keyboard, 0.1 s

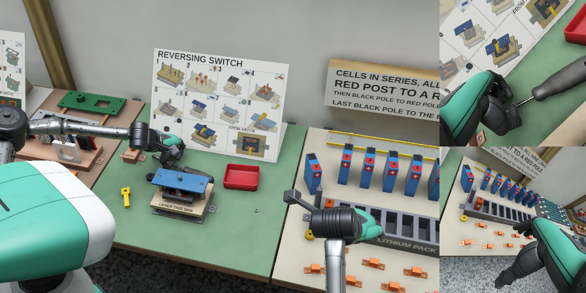R 218 857 584, 0 100 0, 68 0 73, 96, tips 15 -12 123, 21 106 124, 4 106 125, -13 107 122, -28 104 102. L -195 1071 1051, 1 100 0, -52 0 -86, 8, tips 17 -30 103, 18 -63 108, 6 -43 73, -10 -42 64, -22 -39 59. Base. Camera 1926, -4 69 72, 100 5 0

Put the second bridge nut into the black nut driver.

L> r7 z6 ring 0 1 1
